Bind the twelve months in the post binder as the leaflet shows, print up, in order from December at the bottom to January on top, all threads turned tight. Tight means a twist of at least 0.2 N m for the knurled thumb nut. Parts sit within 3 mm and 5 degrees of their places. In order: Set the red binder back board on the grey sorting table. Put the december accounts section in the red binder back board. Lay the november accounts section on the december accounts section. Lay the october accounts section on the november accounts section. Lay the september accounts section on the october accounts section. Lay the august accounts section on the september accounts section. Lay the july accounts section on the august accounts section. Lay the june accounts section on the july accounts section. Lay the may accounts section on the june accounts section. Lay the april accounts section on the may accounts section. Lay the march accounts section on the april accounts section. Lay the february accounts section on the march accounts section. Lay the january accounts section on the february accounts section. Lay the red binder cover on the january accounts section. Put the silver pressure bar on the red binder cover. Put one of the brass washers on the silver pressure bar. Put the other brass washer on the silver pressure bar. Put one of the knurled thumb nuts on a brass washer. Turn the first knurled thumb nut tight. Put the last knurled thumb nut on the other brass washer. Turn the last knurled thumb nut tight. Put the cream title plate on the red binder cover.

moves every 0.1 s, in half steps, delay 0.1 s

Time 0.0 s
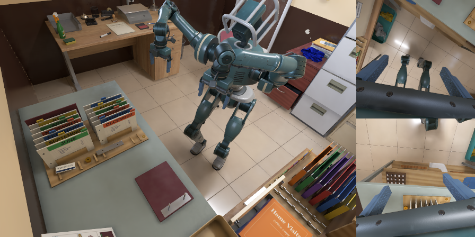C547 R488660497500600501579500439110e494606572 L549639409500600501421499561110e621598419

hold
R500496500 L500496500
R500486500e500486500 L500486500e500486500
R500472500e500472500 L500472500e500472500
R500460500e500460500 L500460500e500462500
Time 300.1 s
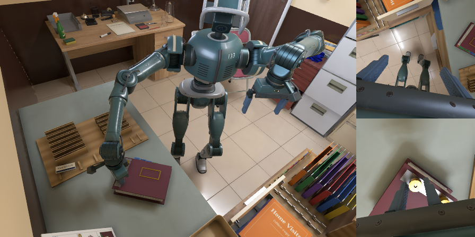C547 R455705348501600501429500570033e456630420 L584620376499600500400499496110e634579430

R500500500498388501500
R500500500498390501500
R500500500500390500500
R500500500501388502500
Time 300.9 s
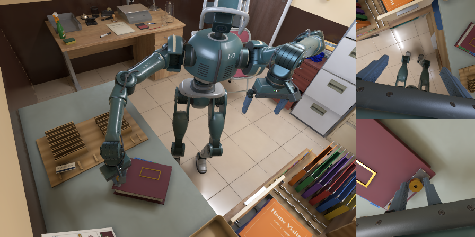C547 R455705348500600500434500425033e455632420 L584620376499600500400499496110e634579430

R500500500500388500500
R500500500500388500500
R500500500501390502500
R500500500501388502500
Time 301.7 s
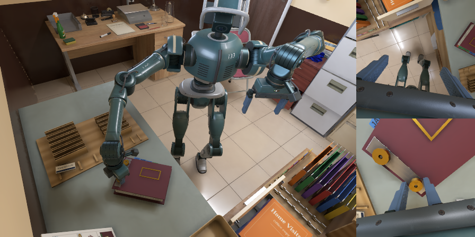C547 R455705348500600500579500439033e454633421 L584620376499600500400499496110e634579430

R500502500500466500500
hold
hold
hold
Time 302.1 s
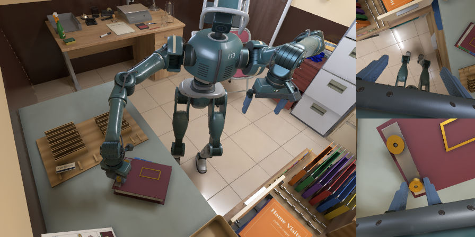C547 R455705348501600500594499466033e454634421 L584620376499600500400499496110e634579430

R500500500500522500484
R500500500500548500500
R500498500500578500500e503490495
R500498500500600500500
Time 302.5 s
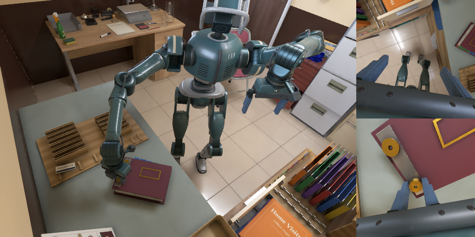C547 R455705348500600500587499451027e454634421 L584620376499600500400499496110e634579430

R500498500500610500500
R500498500500610500500
R500498500500610500500
R500498500500612500500
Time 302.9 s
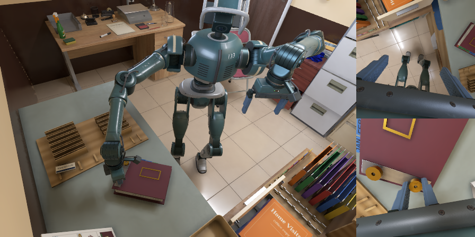C547 R455705348500600500528500404026e455632420 L584620376499600500400499496110e634579430

R500498500500612500500
R500498500499612498500
R500498500499612498500
R500498500500612500500
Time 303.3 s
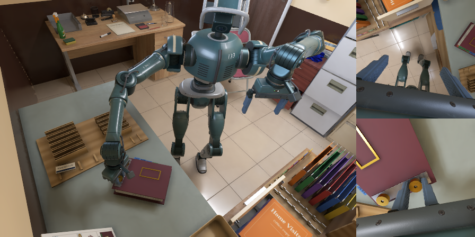C547 R455705347500600500450500414026e455632420 L584620376499600500400499496110e634579430

R500498500500612500500
R500498500500608500500e502492499
R500500500500486500500
hold
